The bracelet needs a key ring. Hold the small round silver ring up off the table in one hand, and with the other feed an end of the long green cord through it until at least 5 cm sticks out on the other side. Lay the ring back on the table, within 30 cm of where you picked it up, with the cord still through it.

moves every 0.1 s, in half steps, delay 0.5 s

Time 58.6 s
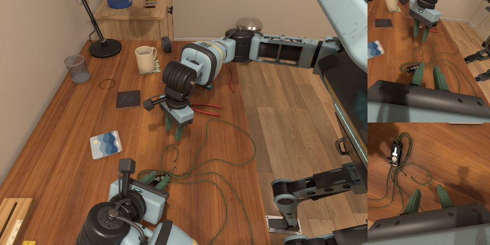C549 R491649370486599491441499581042e547606435 L485628321532557576592500461024e537617254

R520470513481504525500
R516474512485502520500
R511482509490500513500
R506492503495500507500
R502498500
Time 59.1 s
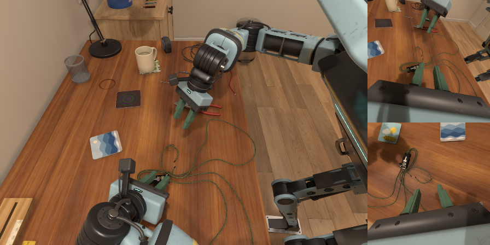C549 R497640374460588474444499583042e559608452 L485628321532557576592500461024e537617254

hold
hold
hold
hold
hold
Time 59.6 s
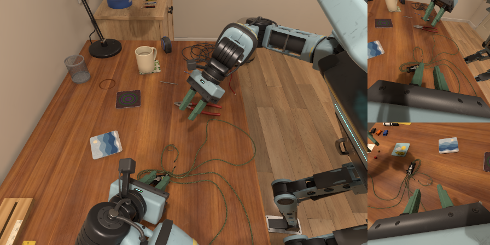C549 R501634377446577465446500584042e569610461 L485628321532557576592500461024e537617254

hold
hold
hold
hold
hold
